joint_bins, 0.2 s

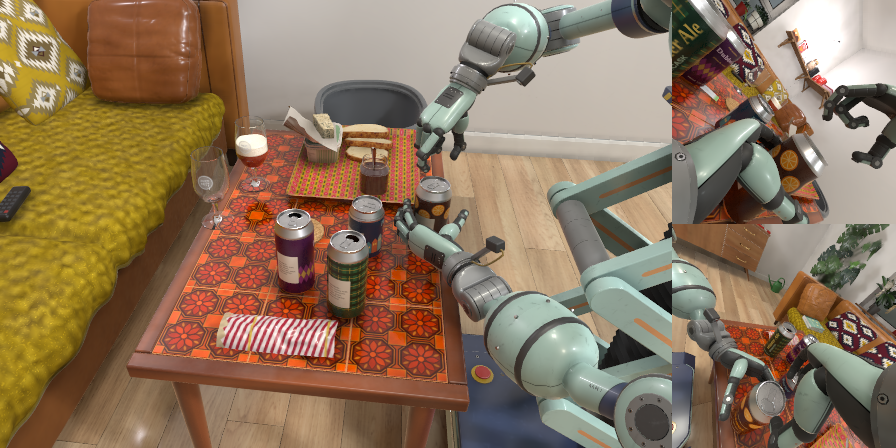R joints 32 60 -44 135 54 -67 17, 407 -174 185, 0 -1 -100, 71 70 -1, 38, tips 15 10 113, 15 83 114, 6 43 74, -10 40 66. L joints 24 19 -74 86 42 14 77, 405 -162 92, -15 -99 0, -99 15 0, 92, tips 15 6 125, 21 -100 125, 4 -101 125, -13 -101 122. Torso joints 174. Camera 508 632 641, 8 -80 -60, -99 -11 1

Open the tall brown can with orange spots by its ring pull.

122 129 127 128 121 132 131 100 128 128 128 128 128 128 128 128 128 128 128 128 128 118 129 119 127 127 126 239 127 128 128 128 129 128 128 129 128 128 128 128 128
